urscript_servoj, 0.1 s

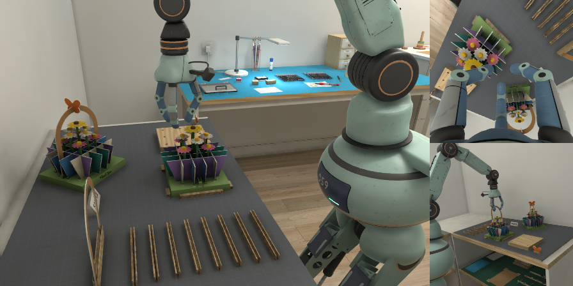R joints 8 16 102 2 54 -20, 457 -60 205, 0 1 -100, 98 21 0, 36, tips 0 -25 147, 23 13 147, -23 13 147. Torso joints 277. Base. Camera 558 696 486, -22 -88 -41, -97 24 0
servoj([0.1326, 0.2804, 1.7880, 0.0288, 0.9420, -0.3557])
rq_move(190)
set_thumb([0.000, -0.025, 0.147])
set_index([0.023, 0.013, 0.147])
set_middle([-0.023, 0.013, 0.147])
set_torso([0.277])
set_base([0.000, 0.000, 0.0000])

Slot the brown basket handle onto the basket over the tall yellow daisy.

servoj([0.0460, 0.3446, 1.6579, 0.0133, 1.0022, -0.2160])
rq_move(220)
set_thumb([0.000, -0.017, 0.147])
set_index([0.016, 0.009, 0.147])
set_middle([-0.016, 0.009, 0.147])
set_base([0.000, 0.000, 0.0001])
